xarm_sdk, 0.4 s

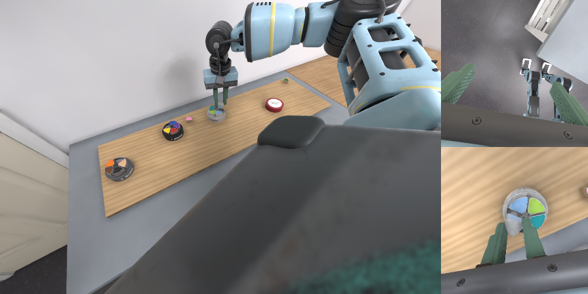R 518 -400 885, -1 0 -100, 56 83 -1, 23. L 360 318 998, -1 0 -100, 0 -100 0, 110. Base. Head -46 54. Camera 181 -52 1252, 41 -42 -81, -72 -70 0
right.set_servo_cartesian([517.9, -399.8, 884.6, -179.7, -0.3, 146.2])
right.set_gripper_position(178)
left.set_servo_cartesian([359.7, 318.0, 998.2, 179.9, 0.4, 0.0])
left.set_gripper_position(850)
base.move(0.0, 0.0, 0.0)
head.move(-45.8, 54.3)

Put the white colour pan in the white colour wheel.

right.set_servo_cartesian([517.4, -400.6, 865.4, -179.7, -0.2, 146.2])
right.set_gripper_position(155)
base.move(-0.2, 0.0, 0.0)
